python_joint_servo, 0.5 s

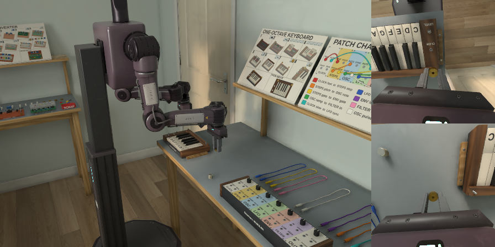R joints 0 -1 11 91 -70 -91 -123, 413 -214 67, 0 0 -100, -4 100 0, 24. L joints 3 8 -37 96 70 -99 137, 396 121 94, 0 0 -100, 19 98 0, 22. Torso joints 890. Base. Camera -369 -1520 804, 40 84 -37, 90 -44 -4
right.servo_j([0.004, -0.022, 0.192, 1.584, -1.227, -1.597, -2.145])
right.gripper.move(0.024)
left.servo_j([0.057, 0.146, -0.652, 1.676, 1.215, -1.734, 2.396])
left.gripper.move(0.022)
torso.move(0.890)
base.move(0.000, 0.000, 0.000)

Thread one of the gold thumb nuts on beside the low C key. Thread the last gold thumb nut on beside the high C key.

right.servo_j([-0.033, -0.156, 0.011, 1.681, -1.139, -1.737, -2.356])
right.gripper.move(0.000)
left.servo_j([0.079, 0.107, -0.673, 1.628, 1.200, -1.713, 2.610])
left.gripper.move(0.000)
